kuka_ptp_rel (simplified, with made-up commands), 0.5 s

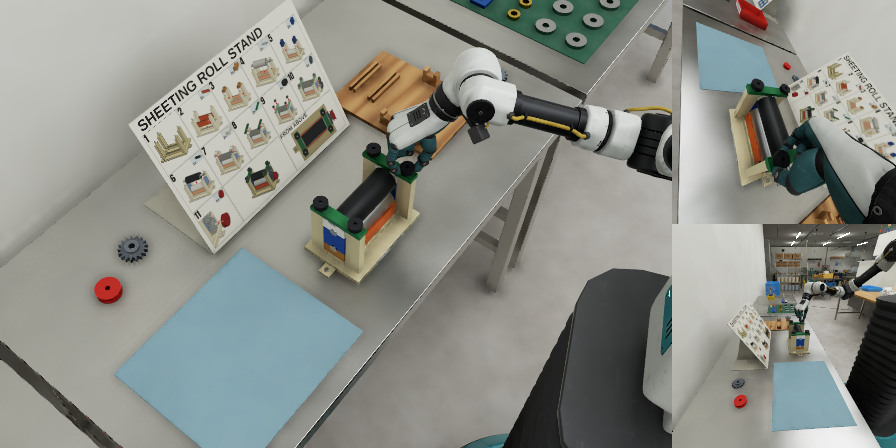R joints 3 44 106 55 -69 -15, 448 -377 149, -1 1 -100, 90 44 -1, 9, tips 15 30 124, 16 66 125, 6 44 66, -10 40 59, -21 40 54. Torso joints 451. Base. Camera 300 501 1233, 18 -54 -82, -95 -31 0

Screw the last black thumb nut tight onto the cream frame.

PTP_REL {A1 4.03, A2 -23.63, A3 0.81, A4 -52.55, A5 -16.40, A6 46.45}
GRIP(0.0)
SET_thumb({thumb_x -0.3, thumb_y -1.2, thumb_z 0.7})
SET_index({index_x -0.5, index_y 2.8, index_z 1.5})
SET_middle({middle_x 0.0, middle_y 0.5, middle_z -1.9})
SET_ring({ring_x 0.3, ring_y 1.0, ring_z -2.3})
SET_little({little_x -0.6, little_y 1.4, little_z -2.4})
